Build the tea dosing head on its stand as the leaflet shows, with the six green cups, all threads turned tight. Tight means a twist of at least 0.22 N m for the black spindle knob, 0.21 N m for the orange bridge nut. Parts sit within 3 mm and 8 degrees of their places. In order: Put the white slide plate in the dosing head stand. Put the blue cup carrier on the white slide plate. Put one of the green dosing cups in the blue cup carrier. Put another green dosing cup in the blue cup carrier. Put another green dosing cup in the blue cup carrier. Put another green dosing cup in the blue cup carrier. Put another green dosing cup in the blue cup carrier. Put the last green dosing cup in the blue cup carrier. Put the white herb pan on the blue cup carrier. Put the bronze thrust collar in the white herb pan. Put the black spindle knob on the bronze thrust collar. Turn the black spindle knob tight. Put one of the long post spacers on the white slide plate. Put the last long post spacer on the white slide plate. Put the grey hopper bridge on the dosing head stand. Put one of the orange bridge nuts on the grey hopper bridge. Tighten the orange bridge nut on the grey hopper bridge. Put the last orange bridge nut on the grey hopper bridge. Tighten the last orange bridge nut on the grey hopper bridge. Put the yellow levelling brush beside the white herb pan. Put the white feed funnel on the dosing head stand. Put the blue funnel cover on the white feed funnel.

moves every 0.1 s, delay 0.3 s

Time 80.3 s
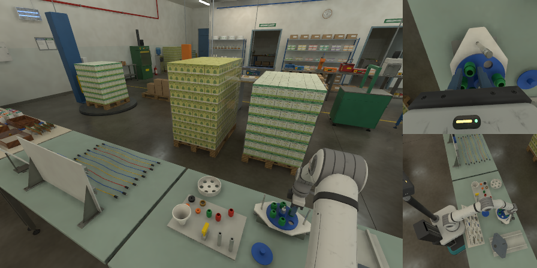C529 R616687392500600500457500410035e583569329

R471457502499500500505
R461472502
R452488503
R448502504
R448510504
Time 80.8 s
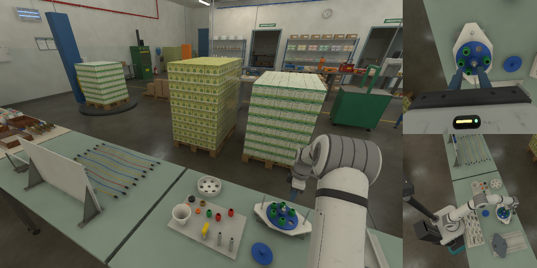C529 R607662393500600500457500410035e575554321

R448514503
R448513503
R448513503
R448513503
R448513503
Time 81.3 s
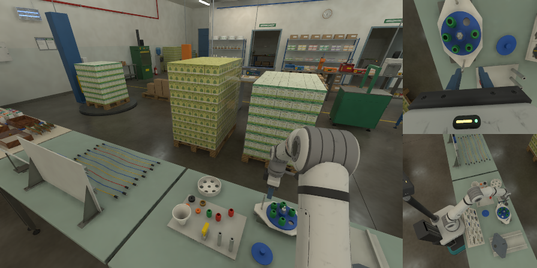C529 R580663394500600499457500410040e561550321

R448513503
R448513503
R448513503
R448514504
R449515504
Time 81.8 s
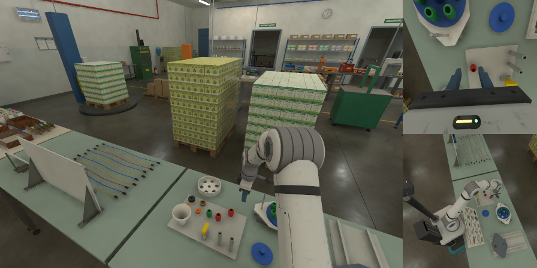C529 R549670396501600499457500410040e545553326

R451519503
R454524502
R463531502
R473534502
R486528501
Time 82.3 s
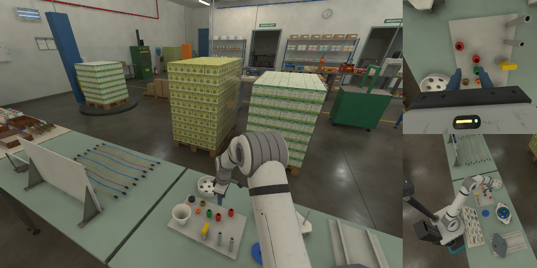C529 R521680397501600499457500410040e531560331

R495518501
R499508500
hold
hold
hold
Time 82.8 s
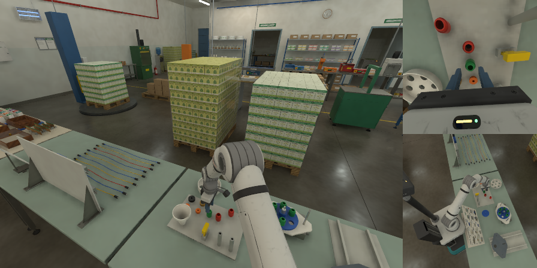C529 R512693398500600499457499410040e526568336

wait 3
R500506499
R500513499
R500519499
R500521500
R500517499
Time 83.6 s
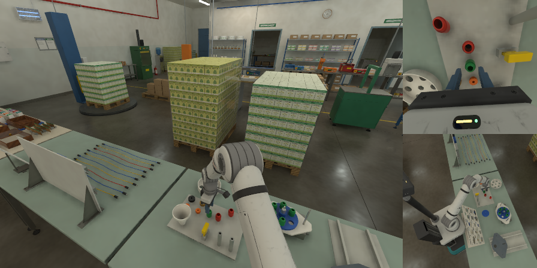C529 R512695398500600499457500410040e525570337

R500511500
R500505500
hold
hold
R500499500500499500460
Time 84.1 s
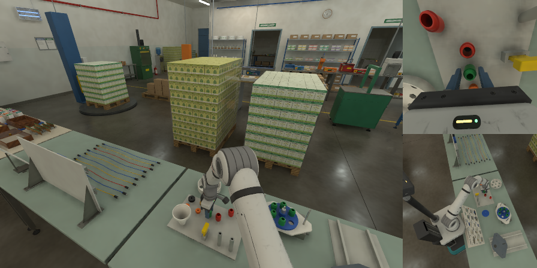C529 R512704398500600499457499410040e525575340

hold
R500500500
hold
hold
hold
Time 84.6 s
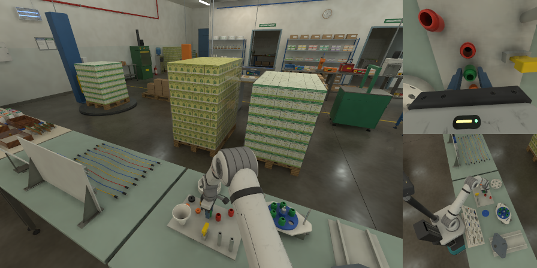C529 R512704398500600499458499409030e525575340

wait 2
R500493499
R502485499500501500500
R506473499
R513465497
R524462496
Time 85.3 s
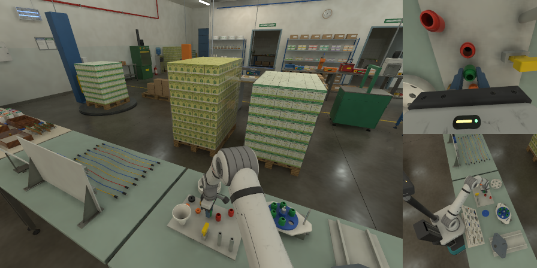C529 R512702398500600499458500409029e525574339

R534465494
R542472492
R547480491
R550486491
R550488491
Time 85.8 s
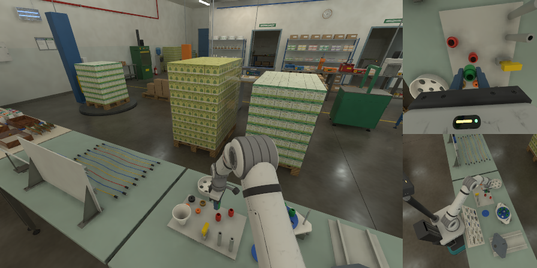C529 R524684396500600500457500410029e532561332

R550488491
R550488490
R550488491500499499500
R550489491
R550489491
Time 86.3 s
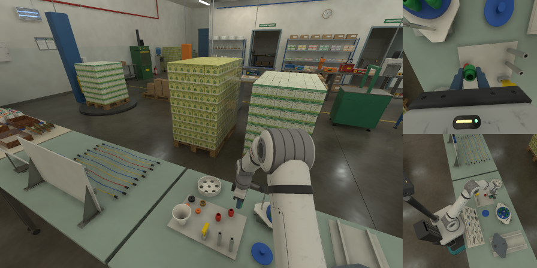C529 R551677391500600500457499410029e546553327

R551489490
R551489491
R550489491
R550491491
R550496491
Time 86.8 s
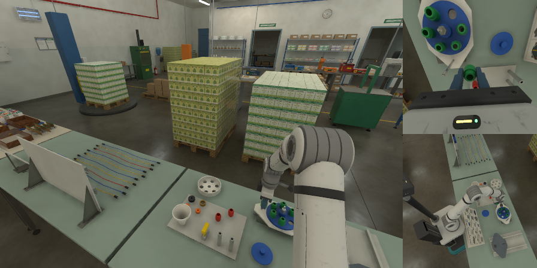C529 R581670386500600500458500409029e563549320

R547510491
R541522493
R529533495
R517537497500500500500
R507530499
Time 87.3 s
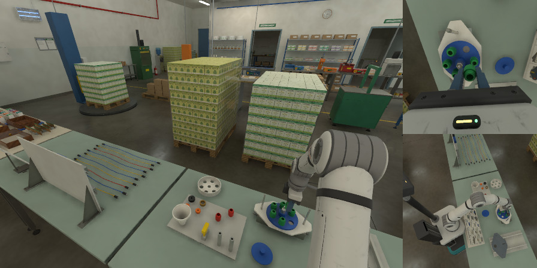C529 R604671382500600499458499409028e573551318

R502519500
R500508499
hold
hold
hold
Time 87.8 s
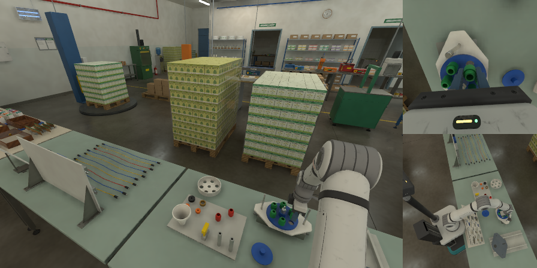C529 R611686381500600499458499409028e581561324

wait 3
R500504501
R499509501
R499512500
R500512500
R500511499
R500508500
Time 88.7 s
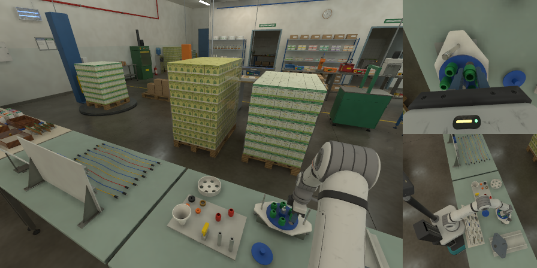C529 R611688381500600499458499409028e581562325

R500506500
R500505500
R500503500
R500501500
hold
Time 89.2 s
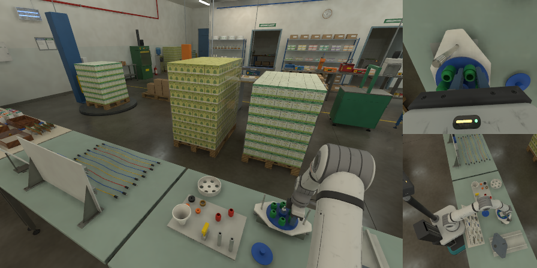C529 R611693381500600499458499409028e583566327

hold
R500500500500500500510
R500500499500500500507
hold
hold
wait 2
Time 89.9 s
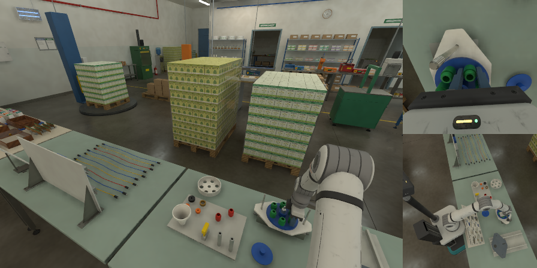C529 R611694381500600499458499409035e583566327

R500500500
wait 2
R500493500
R500484500
R499471500
R497459501
R494452503
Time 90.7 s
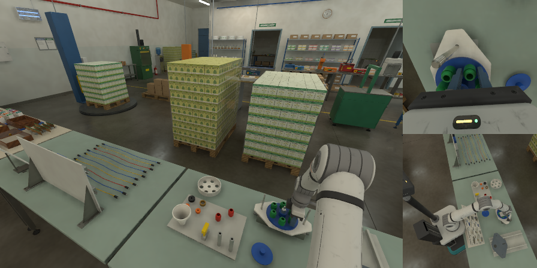C529 R611691381500600499458499409035e582564326

R490450505
R482452509
R474458514499500500483
R465474519
R457491522500500500500
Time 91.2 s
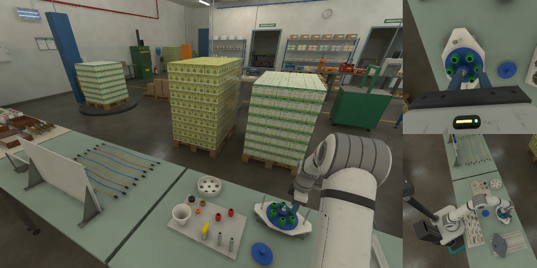C529 R607669383500600500458500409035e577553319

R454505524
R454512524
R454515524
R454515524
R454515524
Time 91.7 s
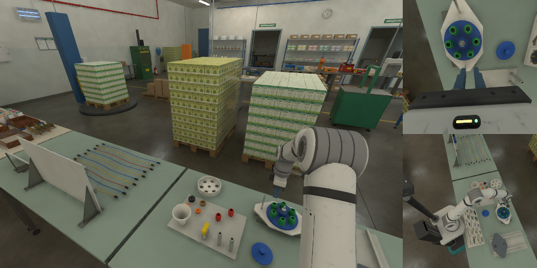C529 R586661393501600499458499409018e565550320

R454515523
R455515523
R455515524
R454515524
R454515524
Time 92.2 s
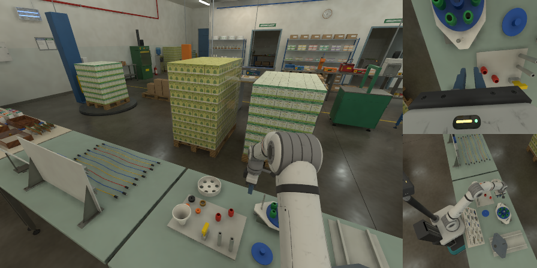C529 R559670407501600499458499409018e551560332

R454515523
R454515523
R455515524
R455515524
R455518523
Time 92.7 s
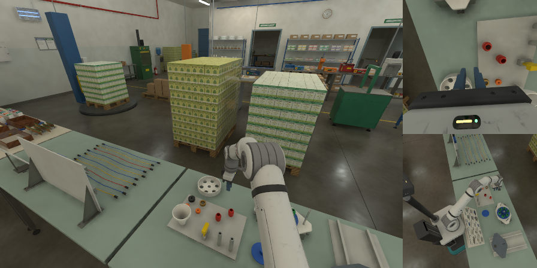C529 R534679420501600499458499409018e539573341

R457521522
R463526519
R471529515
R483526509
R493518504
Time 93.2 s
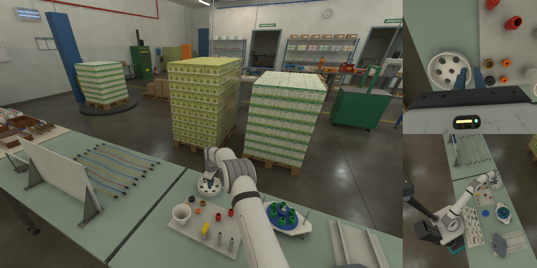C529 R510689432501600499458499409018e526595349

R499508501
hold
R500500500501501500500
hold
hold
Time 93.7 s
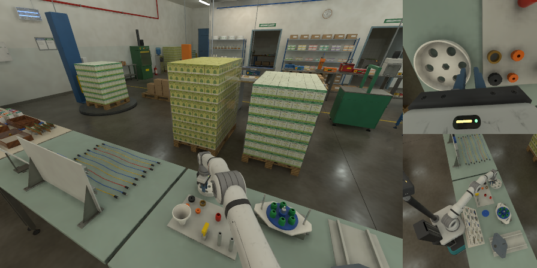C529 R506698435501600499458499409018e524605351

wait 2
R500504499
R500510498
R500515498
R500517500
R500514500
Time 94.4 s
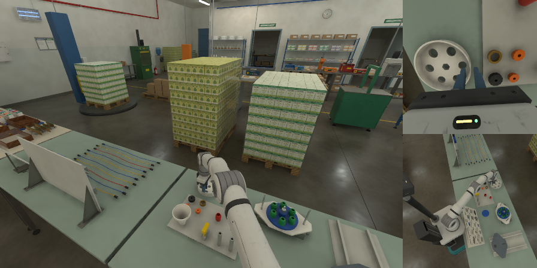C529 R506698435501600500457500410018e524605351

R500510500
hold
hold
R500499500500500500482
hold
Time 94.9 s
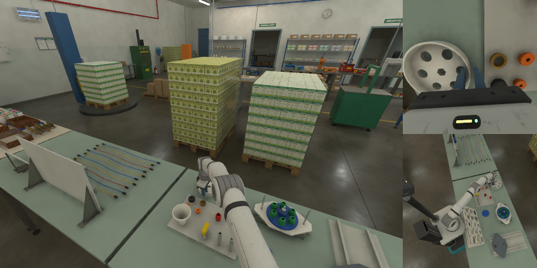C529 R506706434501600500457500410018e523610351

hold
hold
hold
hold
hold
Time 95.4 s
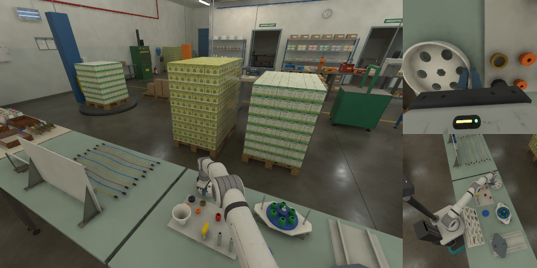C529 R506706434501600500457500410003e523611352

hold
R500493500
R501484500
R503469499
R505457496
R510450493
R517450489
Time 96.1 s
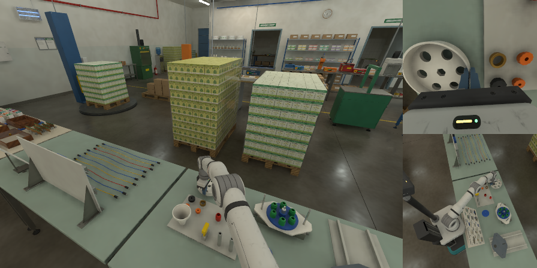C529 R506703434500600499457499410003e524609351

R525455484
R531462478
R537471474
R541478472
R544483471
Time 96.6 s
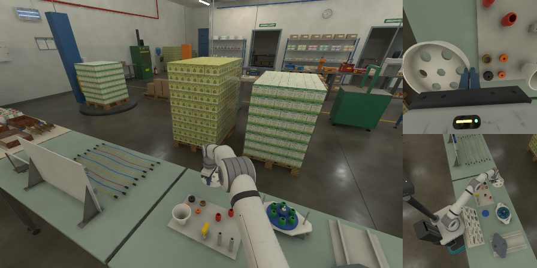C529 R515678428500600500457500410003e530580343

R544484471
R544484471
R543484471
R543485470
R544485470
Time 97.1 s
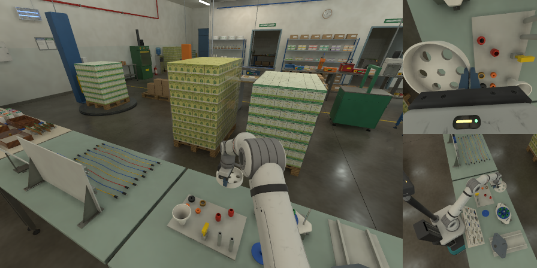C529 R535668415500600500457500410003e540563335

R544485471
R544485471
R543485471
R543485471
R544486470
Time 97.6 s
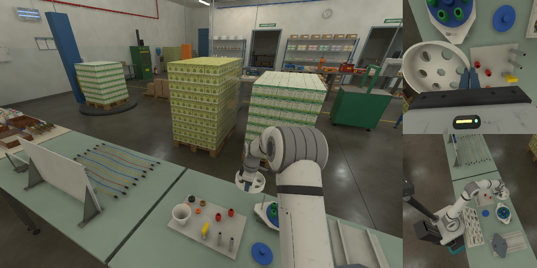C529 R561660397500600500457500410003e554548320

R544490470
R542502472
R538516475
R528530482
R517537490
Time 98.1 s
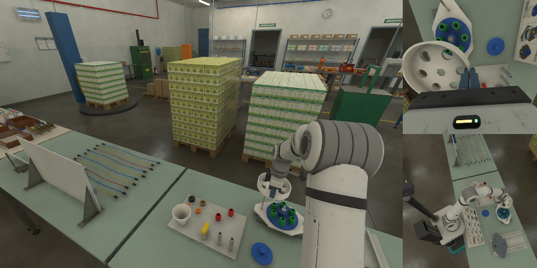C529 R583654383500600499457500410003e561542311

R507532496
R502520498
R500508499
hold
hold
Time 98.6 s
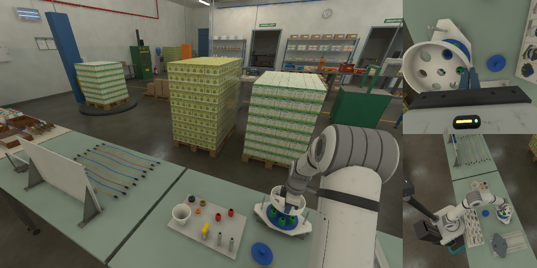C529 R596670374500600499457499410003e570547314

hold
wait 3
R500506500502499499500
R500513500
R500519500
R500521500
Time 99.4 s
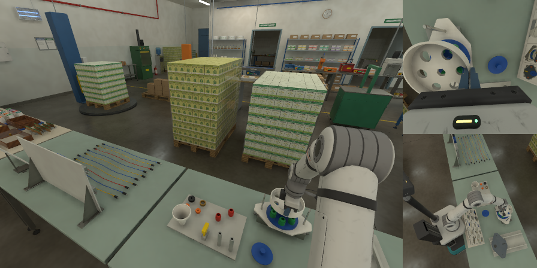C529 R596671375501600500457500410003e570547315

R500517499
R500511500
R500509500
R500509500
R500508500
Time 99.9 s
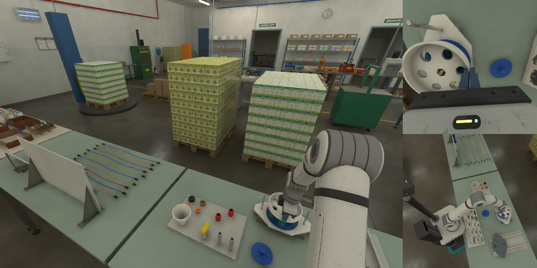C529 R596681374501600500458501409003e572551319

R500506500
R500503500
hold
hold
R500500500500500500512
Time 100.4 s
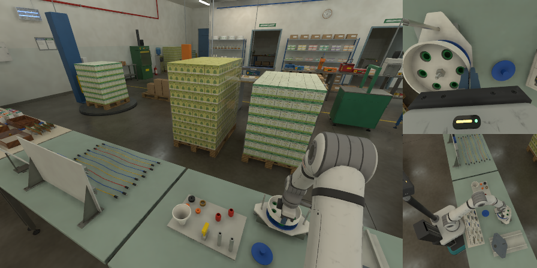C529 R596686374501600500458501409003e573554322

hold
hold
hold
hold
hold
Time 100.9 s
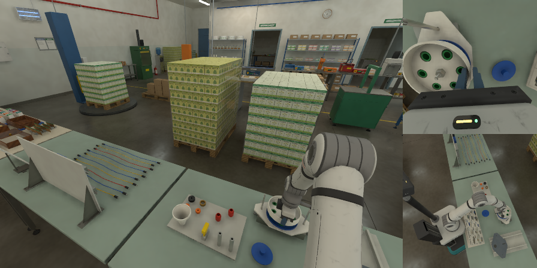C529 R596686375501600500458501409015e573555322

hold
R500492500
R497484501
R487477505
R474475511500500500531
R462484518
R454498522
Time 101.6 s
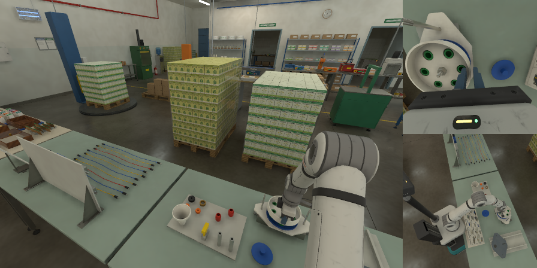C529 R595681375501600500458501409015e571551319

R452509523
R451513523
R451515522
R452515523500500501500
R452515523
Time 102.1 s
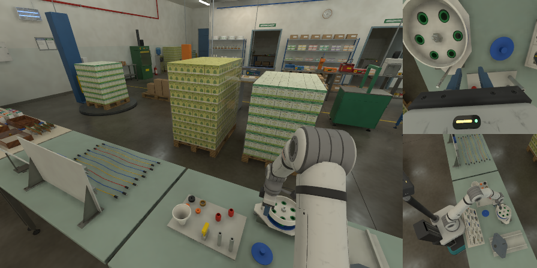C529 R575678384501600500458501409043e560551322

R452515522
R452515522
R452514522
R452514523
R452515523
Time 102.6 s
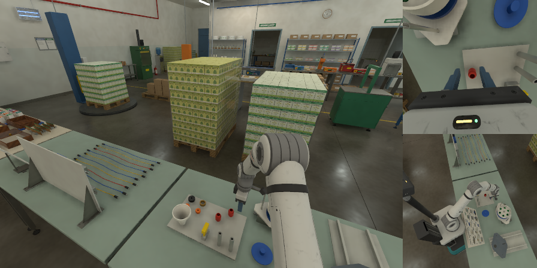C529 R549686396501600500458500409046e547560332

R451515522
R452515522
R455514521
R459512519
R470509514
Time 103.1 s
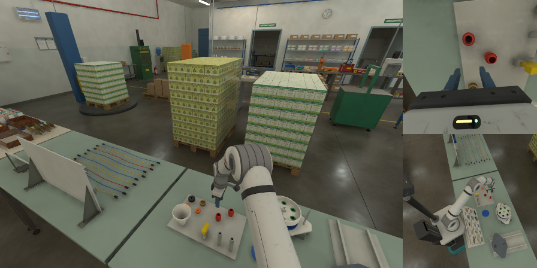C529 R523694408501600500458500409046e532573340

R481506509
R492502504
hold
hold
R500500500
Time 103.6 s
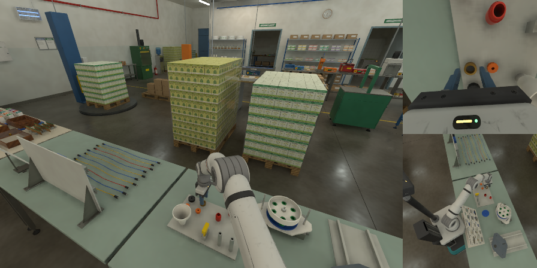C529 R503700417501600500458500409046e521587345

hold
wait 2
R500503499
R499508499
R499512499
R500514500
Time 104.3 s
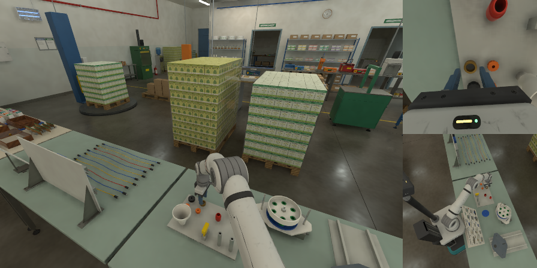C529 R503700417501600500458500409046e521587345

R500511500
R500507500
R500504500
hold
hold
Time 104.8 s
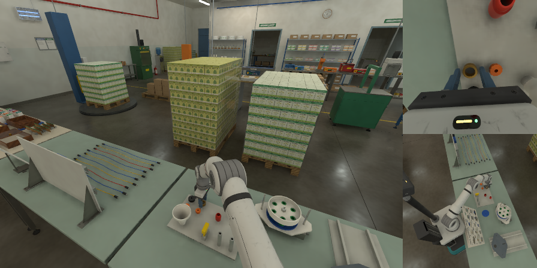C529 R503706417501600500458500409046e521591346

R500499500500500500460
R500499500500500500460
R500499500500500500460
R500500499500500500460
hold
hold
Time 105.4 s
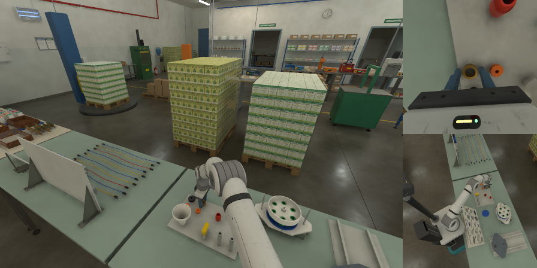C529 R503707417501600500458500409036e521591346

R500500500
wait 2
R500493500
R502485500
R509472498
R518464495
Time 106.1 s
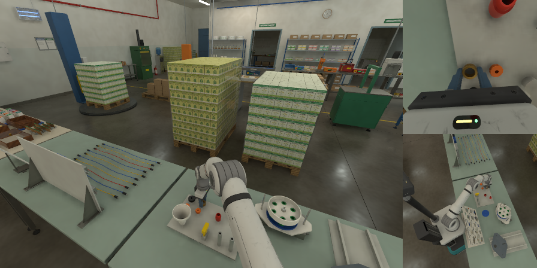C529 R503706417501600500458500409035e521591346

R529462492
R538466489
R544472488
R547476487
R548479487
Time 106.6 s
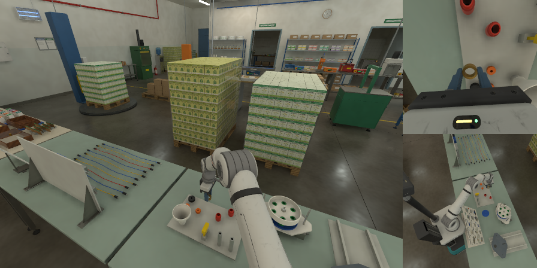C529 R513691415500600500458501409035e526579342

R548480487
R548481487
R549481487
R549481486
R549481486
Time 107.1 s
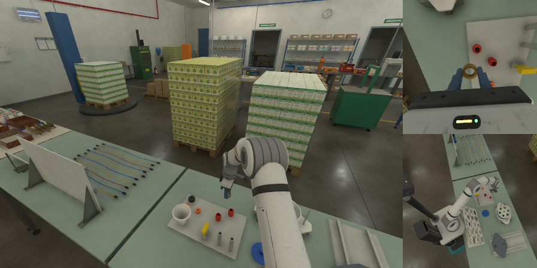C529 R541677407500600500458500409035e543562334

R548480487
R548480487
R549481487
R549481487
R549482487
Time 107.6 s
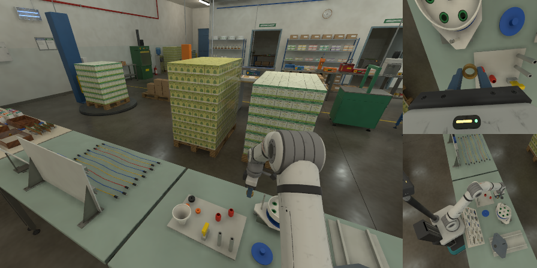C529 R565668401500600500458500409035e553555328

R549486487
R549498486
R545512488
R533527492
R519536495
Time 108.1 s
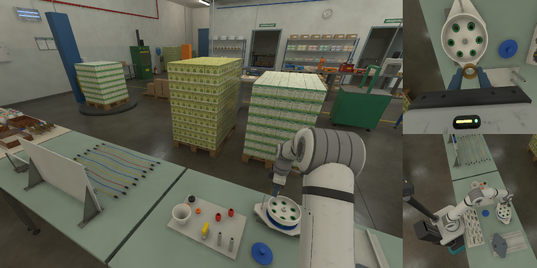C529 R591660394500600500458500409035e565551321

R508531497
R502520499
R500509500
hold
hold
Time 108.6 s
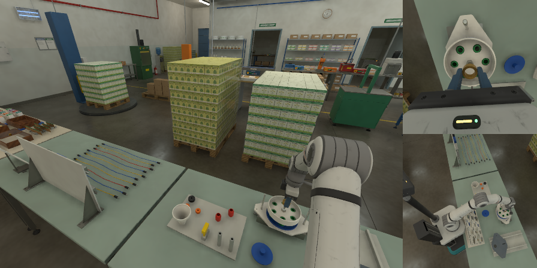C529 R604675391500600500458500409035e575558324

hold
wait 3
R499505500
R499511500
R499516500
R500517500
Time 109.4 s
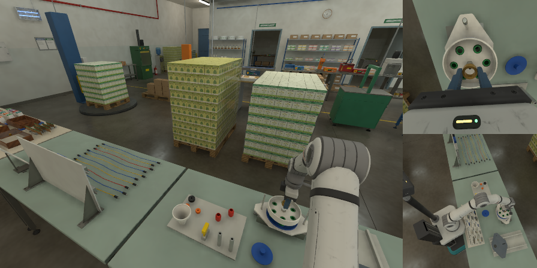C529 R604676391501600500458500409035e575559325

R500515499
R500510499
R500507500
R500506500
R500504500
